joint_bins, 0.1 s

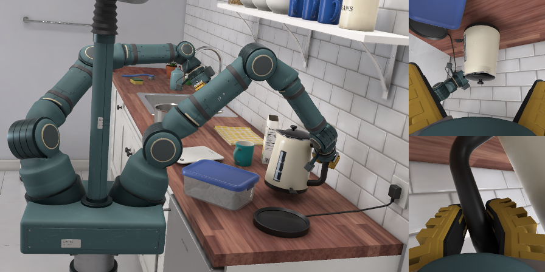R joints 92 18 7 99 78 35 -105, 214 -774 1077, 63 -43 -65, 67 72 17, 23. L joints -29 68 53 58 -25 65 -53, 407 -390 1228, -32 -57 -76, 86 -51 3, 87. Torso joints 164. Camera -1371 -18 1624, 94 -19 -28, -17 -98 10

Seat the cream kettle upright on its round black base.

133 131 124 120 120 142 129 4 128 128 128 128 128 128 128 255 128
